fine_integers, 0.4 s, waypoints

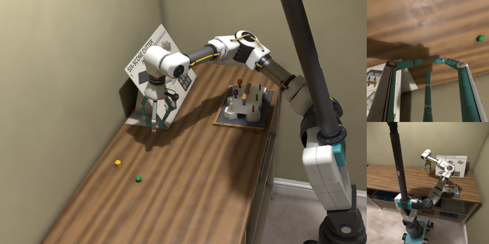R 721 -83 84, 15 3 -99, 70 70 13, 32, tips 0 -23 200, 20 11 200, -19 11 199. Base. Camera 152 1132 1074, 28 -76 -59, -95 -30 -7
72070,-8277,8422,11655,27777,1308,3206,0,-2258,19980,1957,1107,19963,-1926,1109,19937,0,0,0

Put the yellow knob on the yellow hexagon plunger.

81842,6035,5388,11628,27899,1677,3178,0,-2253,19983,1965,1111,19957,-1906,1091,19933,-3,4,2
